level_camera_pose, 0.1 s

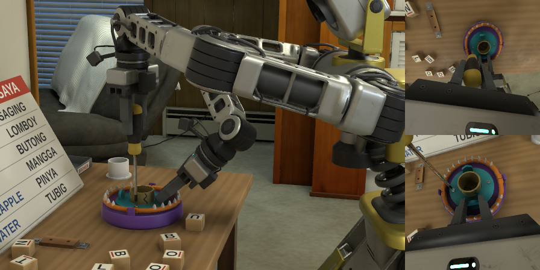R -76 471 1333, -72 68 14, 19 0 98, 26. L -135 316 1299, 0 100 0, 52 0 85, 32. Base. Camera 522, 0 25 97, 100 -1 0
R481618583428568514519500598026 L466579575500600500552500585032 B500500500

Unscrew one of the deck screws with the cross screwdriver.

R481618583428568514519500598016 L466580575500600500552500585022
